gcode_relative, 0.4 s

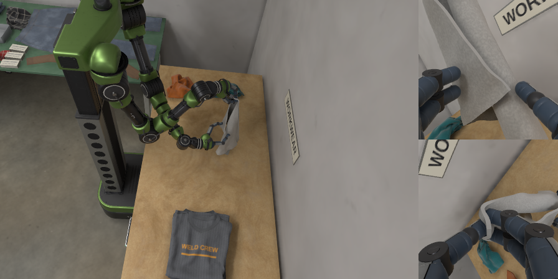R 616 -34 1282, 63 20 -75, -52 -61 -60, 0, tips 0 -6 146, 12 4 147, -12 5 147. L 591 -71 1058, 78 59 22, 61 -61 -50, 59, tips 0 39 146, 12 -38 147, -12 -38 147. Base. Camera 376 -1089 2432, 8 57 -82, 99 1 10

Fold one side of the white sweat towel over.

T2 G91 G1 X0.8 Y0.2 Z0.1 A0.0 B0.0 C0.0 S45.2
T2 M100 (thumb) 0.0 -6.6 0.1
T2 M100 (index) 0.0 6.1 0.0
T2 M100 (middle) 0.0 6.1 0.1
